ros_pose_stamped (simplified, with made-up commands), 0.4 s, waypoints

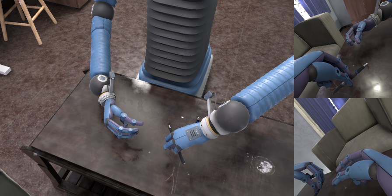R 786 60 96, 8 99 -12, 100 -8 0, 19, tips 15 25 144, 24 59 143, 7 59 142, -9 31 70. L 785 206 75, -14 -23 -96, -67 74 -8, 7, tips 15 -28 144, 24 -51 142, 7 -51 142, -9 -33 64. Camera 1203 262 807, -59 -23 -77, -37 93 0
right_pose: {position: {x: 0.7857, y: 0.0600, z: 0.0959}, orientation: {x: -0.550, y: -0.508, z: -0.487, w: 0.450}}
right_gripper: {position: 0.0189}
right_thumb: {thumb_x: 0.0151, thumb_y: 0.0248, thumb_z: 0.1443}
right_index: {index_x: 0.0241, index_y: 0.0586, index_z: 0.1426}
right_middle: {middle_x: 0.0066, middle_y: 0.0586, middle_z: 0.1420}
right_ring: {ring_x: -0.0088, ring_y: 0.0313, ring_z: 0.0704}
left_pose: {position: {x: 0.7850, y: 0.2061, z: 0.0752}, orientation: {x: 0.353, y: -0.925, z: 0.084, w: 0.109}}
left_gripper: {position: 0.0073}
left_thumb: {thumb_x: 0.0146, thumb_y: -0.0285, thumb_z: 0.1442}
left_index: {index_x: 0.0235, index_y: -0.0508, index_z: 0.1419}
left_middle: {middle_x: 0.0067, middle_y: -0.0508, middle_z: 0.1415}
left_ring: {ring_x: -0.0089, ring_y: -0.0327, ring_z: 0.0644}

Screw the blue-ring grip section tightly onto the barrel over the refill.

right_pose: {position: {x: 0.7857, y: 0.0600, z: 0.0961}, orientation: {x: -0.550, y: -0.508, z: -0.487, w: 0.450}}
right_gripper: {position: 0.0190}
right_thumb: {thumb_x: 0.0149, thumb_y: 0.0242, thumb_z: 0.1443}
right_middle: {middle_x: 0.0067, middle_y: 0.0581, middle_z: 0.1419}
right_ring: {ring_x: -0.0088, ring_y: 0.0313, ring_z: 0.0705}
left_pose: {position: {x: 0.7889, y: 0.1792, z: 0.0940}, orientation: {x: 0.408, y: -0.835, z: 0.226, w: 0.290}}
left_gripper: {position: 0.0000}
left_thumb: {thumb_x: 0.0148, thumb_y: -0.0318, thumb_z: 0.1442}
left_index: {index_x: 0.0232, index_y: -0.0496, index_z: 0.1415}
left_middle: {middle_x: 0.0066, middle_y: -0.0492, middle_z: 0.1417}
left_ring: {ring_x: -0.0089, ring_y: -0.0323, ring_z: 0.0646}
